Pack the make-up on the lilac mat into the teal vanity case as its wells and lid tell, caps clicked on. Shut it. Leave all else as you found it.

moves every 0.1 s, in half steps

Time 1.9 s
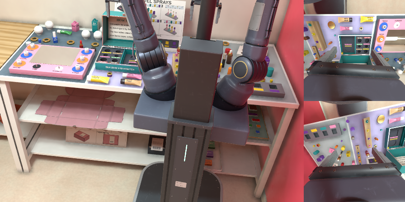C537 R569659622500600500402500518110e616590559 L470663628500600500402500518110e480590552

R502498497 L502498497
B499501499
B496503495
B491507490
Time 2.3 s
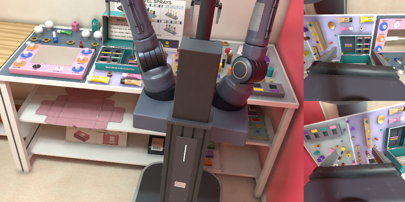C537 R570659621500600500402500519110e615590558 L470663628500600500402500519110e480590552

B487510485
R498498496 L498498496 B483514480
B479517475
B475521469
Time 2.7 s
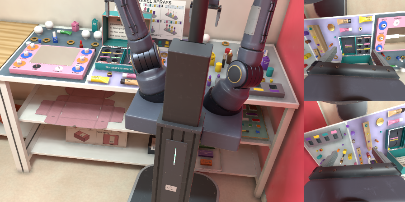C537 R568659613500600500403500525110e610590549 L469663627500600500403500525110e475590550

B471523465
B468526461
B465529457
B462533453
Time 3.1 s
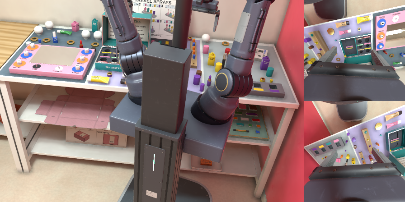C537 R564659599500600500407500536110e599590532 L467663625500600500407500537110e464590548

B458536448
B455538445
B453540442
B451542439
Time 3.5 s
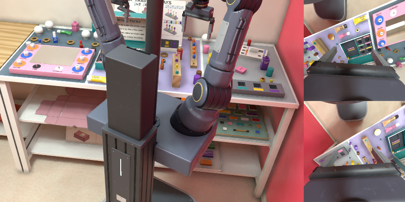C537 R555659581500600500414500551110e579590510 L464662623500600500414500552110e449590548

B449543437
B446547433
B446547433
B445549431
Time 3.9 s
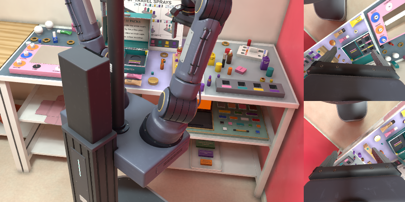C537 R541659562500600500426500567110e551590488 L460663621500600500426500568110e431590550

R498500499 B445548431
B443550429
B443550429
B443550429
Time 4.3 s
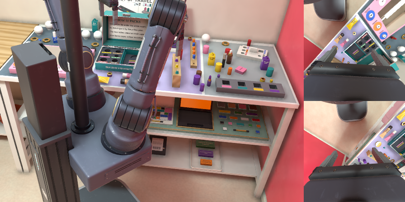C537 R522659546500600500442500581110e517590471 L455662620500600500442500581110e412590557

B443550428
B444549429
B445548431
B445548431
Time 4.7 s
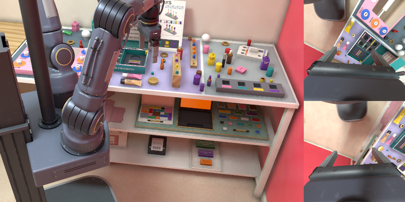C537 R501659533500600500460500592110e480590461 L451663620500600500460500592110e396590567

B446547434
B449544437
B451542440
B454540442
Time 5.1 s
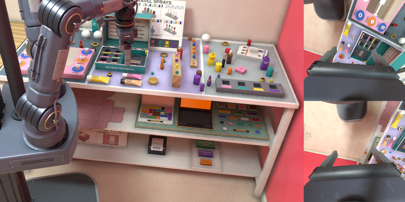C537 R480659526500600500478500597110e445590459 L447663620500600500478500598110e382590579

B455538444
B459535449
B460533452
B464530456
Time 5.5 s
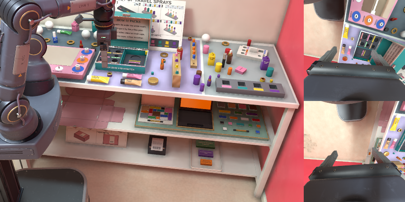C537 R462659524500600500493500600110e416590462 L444663622500600500493500600110e374590591

B468526461
B471524464
B474521469
B478518474
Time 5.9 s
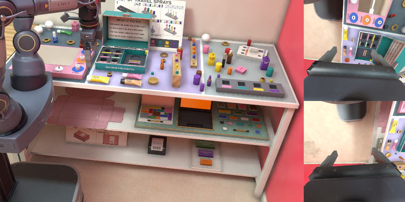C537 R450659523500600500503500600110e398590467 L442663623500600500503500600110e369590600

B482515478
B487510484
B491506490
B495504494
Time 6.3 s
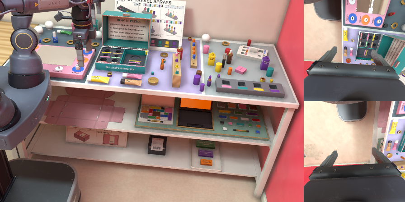C537 R445659523500600500507500600110e388590470 L441663623500600500507500600110e366590604

hold
hold
hold
hold
hold
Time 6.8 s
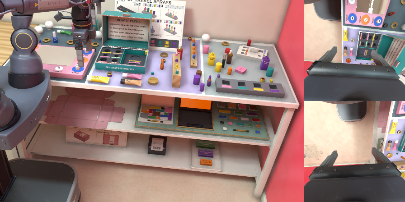C537 R445659523500600500507500600110e388590471 L441663623500600500508500600110e366590604

R493510481 L507510493501500503460
R486522460 L520526487502500508460
R480538432 L538548479502500516460
R474552409 L552566472501500520460
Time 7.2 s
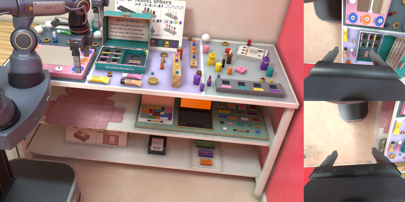C537 R443664515500600500507500600110e384589466 L446668621493600501508500600092e375591606

R471562395 L562576467502502523460
R465566386 L568584466502502525461
R464568383 L572588463502500525500
R464570383 L572590463502500525500
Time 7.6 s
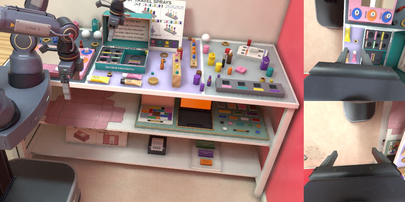C537 R436678492500600500507500600110e374589455 L461686614475597502508500600038e403599608

R465568386 L571586465502500525500
R466566387 L570584467502500525500
R466568384 L571586465502500525500
R466566387 L571586465502502525500
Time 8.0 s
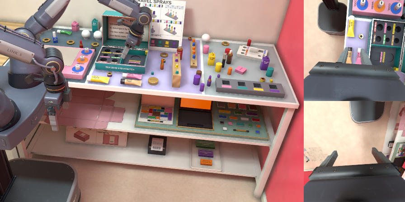C537 R429693468500600501507499600110e367590449 L476705606456590504508500600038e431619604

R468564393 L567582467502502523500
R471558402 L556572472501500520500
R476544424 L532556480501500513500
R484528449 L508540491501500506500
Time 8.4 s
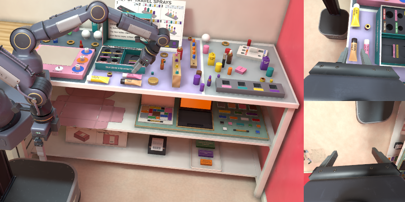C537 R424706448500600501507499600110e369591448 L488720600443582505509500600038e448644596

R491512477 L498518499
hold
hold
hold
